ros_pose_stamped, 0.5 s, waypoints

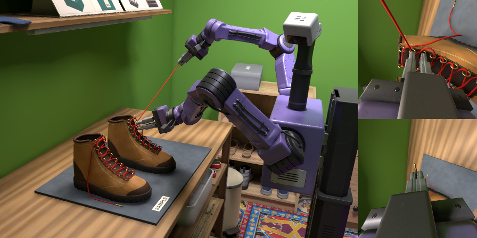R 555 -216 383, 71 -10 -70, -69 -33 -65, 3. L 613 77 175, 93 4 -37, -37 -2 -93, 12. Base. Camera 58 1267 671, 30 -89 -34, -94 -33 4
right_pose: {position: {x: 0.5547, y: -0.2162, z: 0.3830}, orientation: {x: -0.741, y: 0.549, z: -0.339, w: 0.186}}
right_gripper: {position: 0.0031}
left_pose: {position: {x: 0.6129, y: 0.0765, z: 0.1748}, orientation: {x: -0.597, y: 0.571, z: -0.389, w: 0.408}}
left_gripper: {position: 0.0121}
base: {forward: 0.0000, left: 0.0000, turn_left: 0.000}

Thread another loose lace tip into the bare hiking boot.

right_pose: {position: {x: 0.5497, y: -0.2315, z: 0.4187}, orientation: {x: -0.726, y: 0.536, z: -0.380, w: 0.204}}
right_gripper: {position: 0.0000}
left_pose: {position: {x: 0.6130, y: 0.0769, z: 0.1747}, orientation: {x: -0.597, y: 0.571, z: -0.389, w: 0.408}}
